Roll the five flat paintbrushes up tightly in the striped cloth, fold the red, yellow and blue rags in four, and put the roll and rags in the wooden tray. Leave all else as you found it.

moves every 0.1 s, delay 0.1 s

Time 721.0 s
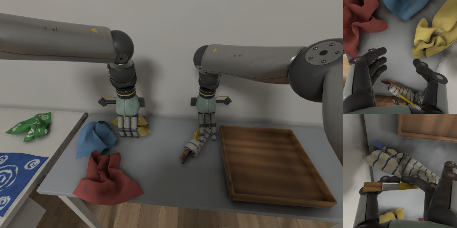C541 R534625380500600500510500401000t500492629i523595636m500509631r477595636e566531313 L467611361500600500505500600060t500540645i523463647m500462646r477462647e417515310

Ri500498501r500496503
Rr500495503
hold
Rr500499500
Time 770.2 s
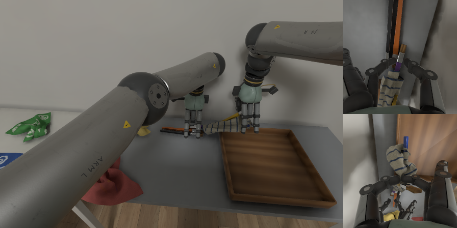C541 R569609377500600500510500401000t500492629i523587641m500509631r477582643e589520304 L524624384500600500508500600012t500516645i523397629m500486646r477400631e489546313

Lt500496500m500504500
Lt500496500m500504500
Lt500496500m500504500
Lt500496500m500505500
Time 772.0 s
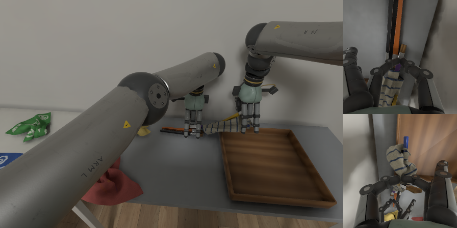C541 R569609377500600500510500401000t500492629i523587641m500509631r477582643e589520304 L524624384500600500508500600000t500508645i523408637m500494646r477404635e489546313

Li500501501r500502501
Lt500498499r500499499
Lr500499499
Lm500504498r500502501
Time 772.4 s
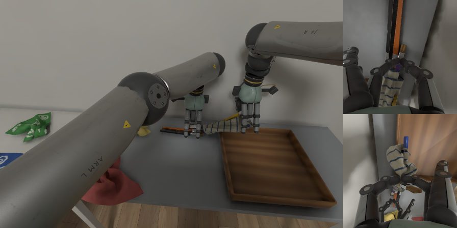C541 R569609377500600500510500401000t500492629i523587641m500509631r477582643e589520304 L524624384500600500508500600000t500508645i523409638m500494646r477405636e489546313

hold
Lr500503502
hold
Lr500501501
Lt500499499m500503499
Lt500505500i500496497m500496500r500497498
L497500497501500498500t500514500i500491493m500485500r500491493e492497503
L497500497501500496500t500518500i500490492m500480500r500489491e483491508
L497500498501501495500e480491509
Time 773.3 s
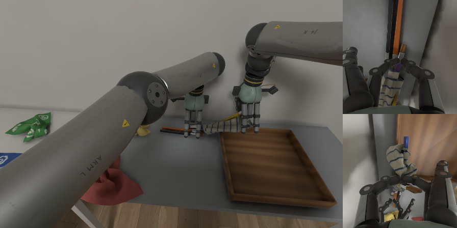C541 R569610377500600500510500401000t500492629i523587641m500509631r477582643e589520304 L524625383501600500508500600005t500513645i523406636m500490646r477406636e487545314

L498500498501501494500i500496497
L499500497500501493500t500504500m500497500
L499499497500501493500i500498499
L499499497501501493500t500500501m500501500
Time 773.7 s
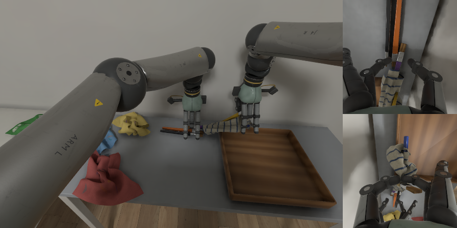C541 R569610377500600500510500401000t500492629i523587641m500509631r477582643e589520304 L524625384509600501509498600035t500527645i523398630m500474646r477398629e477541318

L499500497501500493500
L499500498501500493500t500499500e476507508
L499501498501501493500
L499502498500501493500
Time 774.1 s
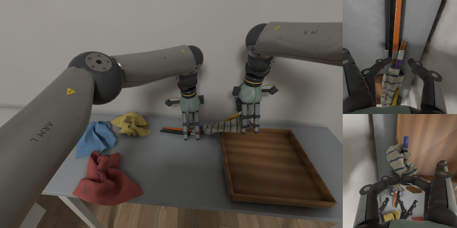C541 R569610377500600500510500401000t500492629i523587641m500509631r477582643e590520304 L525625383519598503509495599034t500527645i523397629m500475646r477398629e465540322

L501504499500501494500
L503508499
L503511499500500498500
L503512499
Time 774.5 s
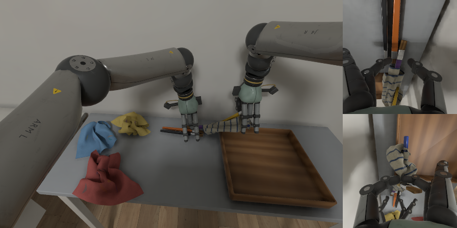C541 R569609377500600500510500401000t500492629i523587641m500509631r477582643e590520304 L526627384527596503510494599033t500526645i523397629m500475646r477398629e459543323

L502508499
L501504498
L499501499
hold
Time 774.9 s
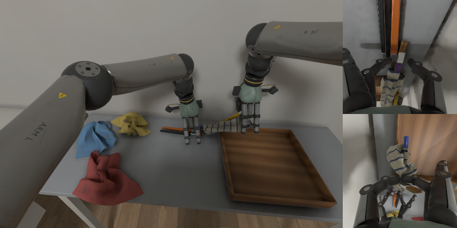C541 R569610377500600500510500401000t500492629i523587641m500509631r477582643e590520304 L527631384528596503509494599033t500526645i523397629m500475646r477398629e460545324

hold
L499499498
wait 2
Lt500498500m500502500
Lt500495500m500504500
Lm500504500
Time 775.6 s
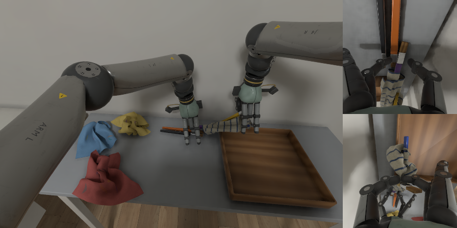C541 R569610377500600500510500401000t500492629i523587641m500509631r477582643e590520304 L527631384528596503509494599032t500525645i523397629m500476646r477398629e460545324

Lt500495500m500504500
Lt500495500m500504500
Lt500495500m500504500
Lt500495500m500504500
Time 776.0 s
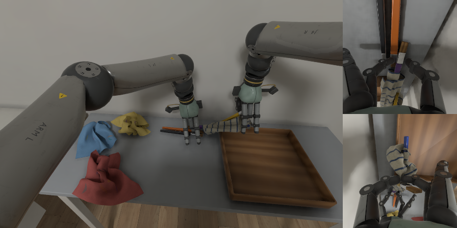C541 R569610377500600500510500401000t500492629i523587641m500509631r477582643e590520304 L527631384528596503509494599021t500520645i523397629m500481646r477398629e460545324

Lt500495500m500504500
Lt500495500m500504500
Lt500495500m500504500
Lt500499500m500501500
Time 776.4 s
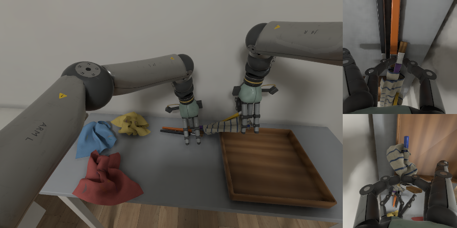C541 R569610377500600500510500401000t500492629i523587641m500509631r477582643e590520304 L527631384528596503509494599012t500515645i523397629m500485647r477398629e460545324

Lt500497499i500501501m500506498r500501501
Lt500494497i500504504m500511496r500505504
Lt500492496i500508507m500513494r500506505
Lm500511495r500506505
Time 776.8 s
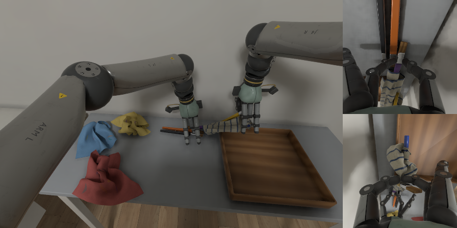C541 R569610377500600500510500401000t500492629i523587641m500509631r477582643e590520304 L527631384528596503509494599008t500513645i523399631m500487646r477400631e460545324

Lt500496499i500507505m500505499r500506505
Li500504503m500503500r500507505
Lm500504499r500507504
Li500502501r500505504
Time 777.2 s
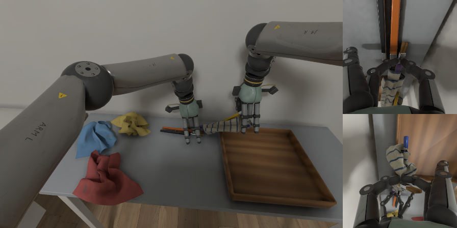C541 R569610377500600500510500401000t500492629i523587641m500509631r477582643e590520304 L527631384528596503509494599002t500510643i523407637m500490645r477408637e460545324

hold
hold
Li500502501r500497498
Li500502501r500495496
hold
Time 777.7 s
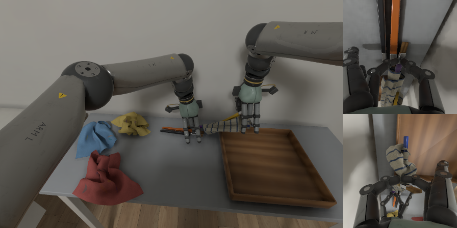C541 R569610377500600500510500401000t500492629i523587641m500509631r477582643e590520304 L527631384528596503509494599002t500510643i523410639m500490645r477409639e460545324

hold
hold
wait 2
L498501499
L496501499
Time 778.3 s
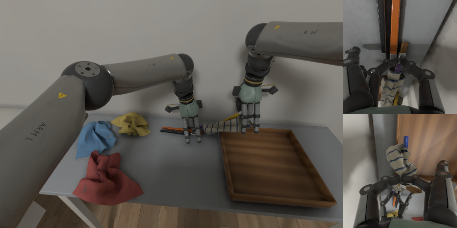C541 R569610377500600500510500401000t500492629i523587641m500509631r477582643e589520304 L527631384528596503509494599002t500510643i523411639m500490645r477410639e460545324

L492501500
L489501500
L486501500t500496499i500502501m500507498r500497497
L484501500t500495498i500504503m500508497r500498498
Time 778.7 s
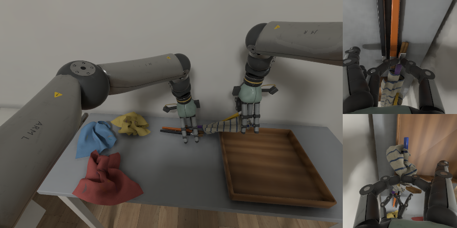C541 R569610377500600500510500401000t500492629i523587641m500509631r477582643e589520304 L524631384528596503510494599002t500510644i523411639m500490645r477410639e457545324

L484501501t500494498i500506503m500509497r500499499
L484501501t500493497i500507503r500499499
L485500501500500502500i500505502
L485500502500500503500i500504502r500497498
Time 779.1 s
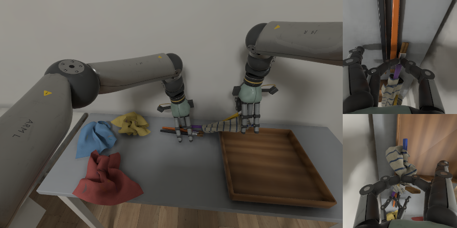C541 R569610377500600500510500401000t500492629i523587641m500509631r477582643e590520304 L518631385528596504509494599001t500510644i523419643m500491645r477414642e452545325

L486499502500500503500
L485499501501500504500
L486499501501500504500
L486499502500500504500
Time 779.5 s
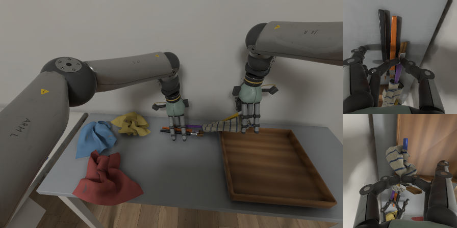C541 R569609377500600500510500401000t500492629i523587641m500509631r477582643e590520304 L511631386522597504510493599000t500510644i523421645m500492645r477414642e451544324

L486499502500500504500
L486499502501500505500
L486499502501500505500
L486499502500500504500
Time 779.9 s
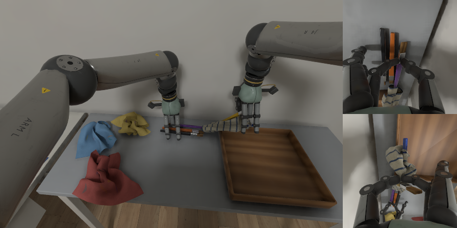C541 R569609377500600500510500401000t500492629i523588641m500509631r477582643e590520304 L506632388516599505511494599000t500510644i523422645m500492645r477413642e451542324

L486499502500500504500
L486500502501500504500
L488500501501500504500
L489499500500500503500
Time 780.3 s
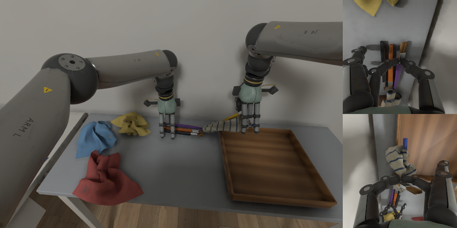C541 R569610377500600500510500401000t500492629i523588641m500509631r477582643e590520304 L500632389510599505511494599000t500510644i523422645m500492645r477413642e452542324

L492499500500500502500
L495499500
L497499499500500501500
hold
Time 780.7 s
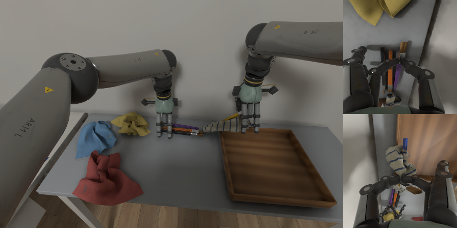C541 R569610377500600500510500401000t500492629i523588641m500509631r477582643e590520304 L497632390507600505511494599000t500510644i523422645m500492645r477413642e453541324

L500499498
hold
hold
hold
L500500499
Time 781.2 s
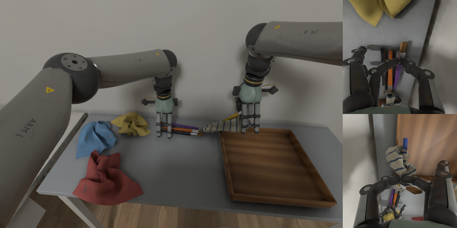C541 R569610377500600500510500401000t500492629i523588641m500509631r477582643e590520304 L497632390507600505511495599000t500510644i523422645m500492645r477413641e453541324

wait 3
L499499498
hold
hold
Lt500496498m500505498r500499499
L499500498t500499500m500501500r500499500
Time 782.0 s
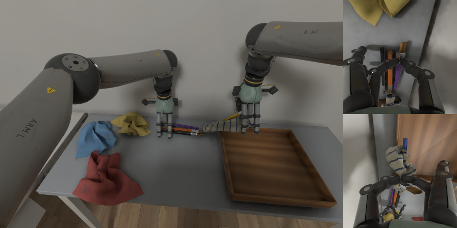C541 R569610377500600500510500401000t500492629i523588641m500509631r477582643e590520304 L497632390507600505511495599000t500510644i523422645m500492645r477413641e454542324

Lt500501500m500499500
Lr500499499
Lt500501500m500499500
Lt500502500m500498500
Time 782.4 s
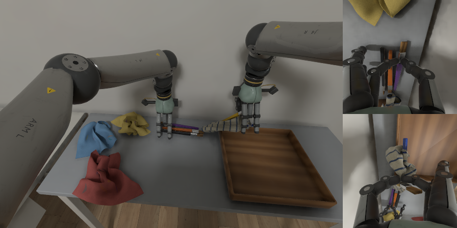C541 R569610377500600500510500401000t500492629i523588641m500509631r477582643e590520304 L497632390507600505511495599002t500511644i523422645m500491645r477414641e453542324

Lt500505500m500495500
Lt500510501i500488494m500491501r500493495
Lt500511501i500483491m500489501r500488492
Li500484490r500488491
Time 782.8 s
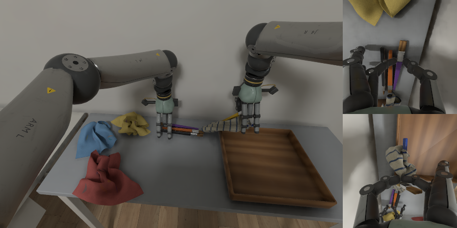C541 R569610377500600500510500401000t500492629i523588641m500509631r477582643e590520304 L497632390507600505511495599015t500517645i523415642m500484646r477410639e453542324

Lt500506500i500489492r500491493
Li500492493m500496501r500494495
Li500494495
Lm500497501
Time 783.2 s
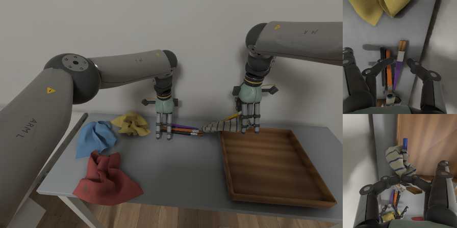C541 R569610377500600500510500401000t500492629i523588641m500509631r477582643e590520304 L497632390507600505511495599028t500524645i523401632m500478646r477399630e453542324

Li500498498
hold
Lm500497500
R499498498 L500499499
R498495497 L500497499
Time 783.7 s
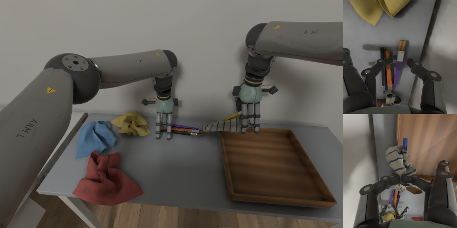C541 R569610377500600500510500401000t500492629i523588641m500509631r477582643e590520304 L497632390507600505511495599030t500525645i523398629m500477646r477398630e453542324

R497491496 L499492498m500500501
R496487493 L498486498m500501500
R493484490 L497483497m500502500
R491481488 L496481495
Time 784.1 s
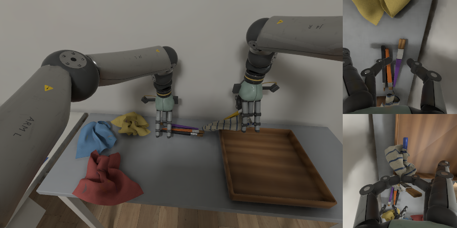C541 R568606375500600500510500401000t500492629i523588640m500509631r477582643e590518303 L497628390507600505511495599031t500525645i523398629m500476647r477398630e453540324

R488482487500501500500 L492483493500499499500
R485485486500502500500 L488486490499499498500
R483487485500503500500 L484490487498499497500
R483488486500503500500 L484492486498499497500
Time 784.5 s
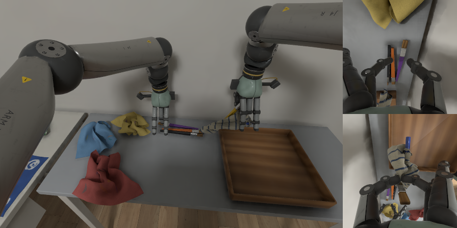C541 R563599369500600500508500400000t500492629i523588640m500509631r477582643e591513300 L494622387509600504510495599030t500525645i523398629m500477647r477398630e447535323

R483489485500503500500 L484493486498499497500
R483490484e496491496 L485493486498500497500
R483489485500502501500e493487494 L484493486498500497500
R482489486499503501500e492489495 L484493486498499498500
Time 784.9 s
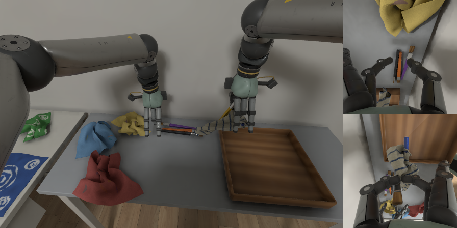C541 R556594363500600500504500400000t500492629i523588640m500509631r477582643e592509297 L487619381513599502509497600030t500525645i523398629m500477647r477398630e434533322

R480491487500503500500 L484493486498499498500
R479495490500503500500 L486493486498499497500
R478498493500503500500 L487494484498499496500
R477500494499503500500 L488494482498500495500
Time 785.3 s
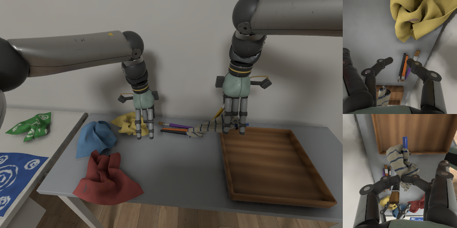C541 R547591359500600500499500400000t500492629i523589640m500509631r477582643e590505296 L481616375517599500507499600030t500525645i523398629m500477647r477398630e423531319

R476500495500503500500 L490494481499500493500
R475500495500503501500e485499505 L492495480499500492500
R477501495500502501500e483495503 L494496480499500492500
R481501495500502500500e484496502 L495497482499500493500
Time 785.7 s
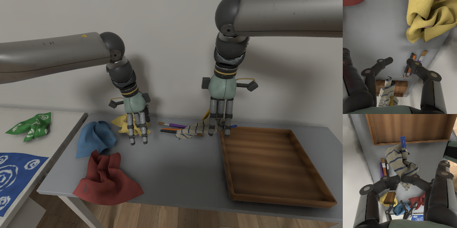C541 R536592357499600500495500400000t500492629i523589640m500509631r477582643e585505298 L477614368527596499507499600030t500525645i523398629m500477647r477398630e410533315

R486500497500502500500 L496497486499500494500
R491499498 L498498490
R496499498501501500500 L500498495500500498500
R499500498
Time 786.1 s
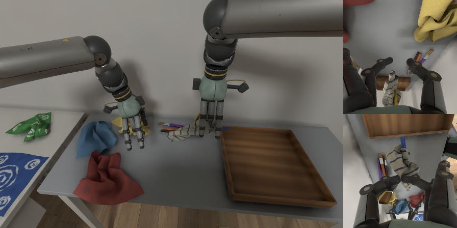C541 R531592356500600500493500400000t500492629i523589640m500509631r477582643e580504298 L476613363534594498507500600030t500525645i523398629m500477647r477398630e401535310

hold
R501499499
hold
hold
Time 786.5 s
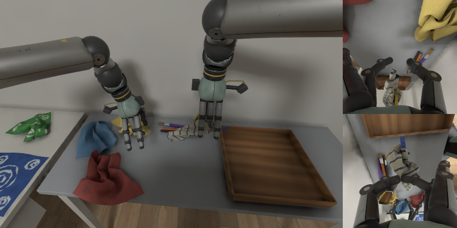C541 R530592356500600500492500400000t500492629i523589640m500509631r477582643e580504298 L476613363534594498507499600030t500525645i523398629m500477647r477398630e400536310

hold
R502499499 L501499499
L502499499
hold
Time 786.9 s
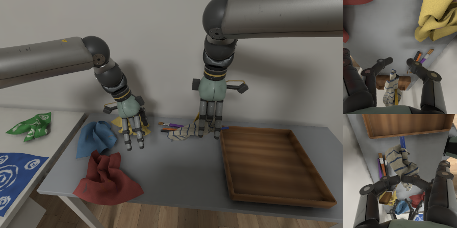C541 R531592356500600500492500400000t500492629i523589640m500509631r477582643e580504298 L476613363534594498507499600030t500525645i523398629m500477647r477398630e400536310

hold
L500499499
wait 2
R500502498 L500499499
R499505498 L499499499
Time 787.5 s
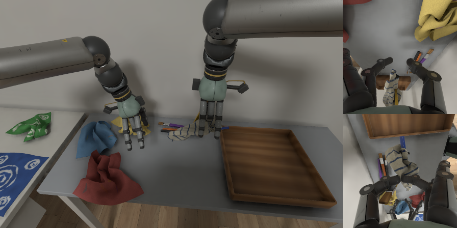C541 R531592356500600500492500400000t500492629i523589640m500509631r477582643e580504298 L476613363534594498507499600030t500525645i523398629m500477647r477398630e400536310

R497511497 L497498498
R494517495 L496498498
R493521494 L495497498
R492523495 L494497498
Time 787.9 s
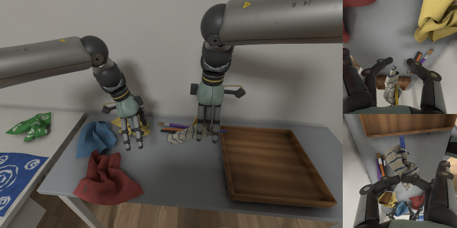C541 R529597355500600500492500400000t500492629i523589640m500509631r477582643e580507300 L475612363534594498507499600030t500525645i523398629m500477647r477398630e399536310

R491524495 L494497498
R491524495 L494498498
R491524494 L494498497
R492524495 L494498497e499496498
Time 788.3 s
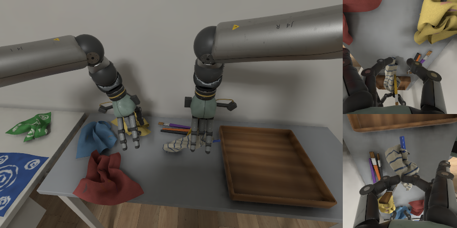C541 R525608353500600500492500400000t500492629i523589640m500509631r477582643e579512303 L472612362535594498507499600030t500525645i523398629m500477647r477398630e397535308

R493525496 L494497498
R495526496 L494497498
R496526497 L495498498
R497526498e493514508 L494498498
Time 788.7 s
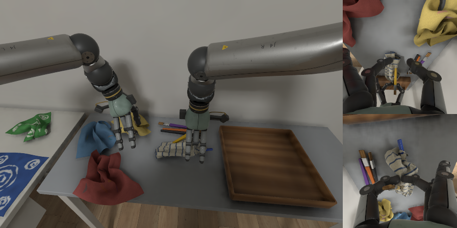C541 R522619352500600500492500400000t500492629i523589640m500509631r477582643e578518307 L469611362534594498507499600030t500525645i523398629m500477647r477398630e395534307

R499523499 L495497498
R499519499 L496497498
R499514499 L497498498
R500508499
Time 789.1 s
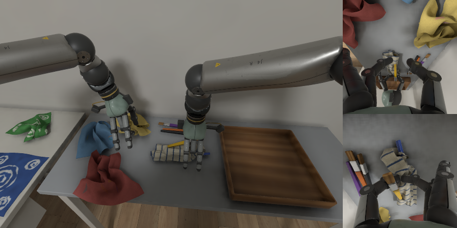C541 R521630351500600500492500400000t500492629i523589640m500509631r477582643e576524310 L466610361535594498507499600030t500525645i523398629m500477647r477398630e394534305

R501503499
R501500499
hold
hold
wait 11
